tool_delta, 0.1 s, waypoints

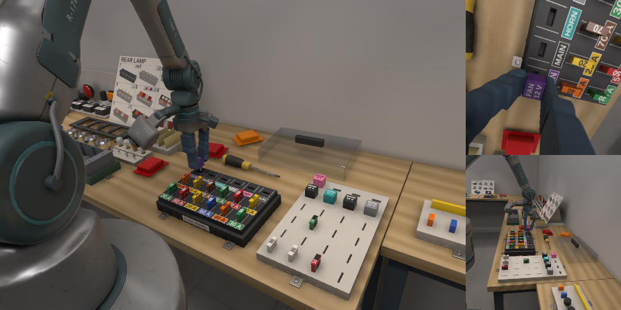R -151 447 763, -3 100 -4, -58 -5 -81, 25. Base. Camera 504, -5 49 87, 100 9 0

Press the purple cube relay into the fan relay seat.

R501500500500500500476 B501501500
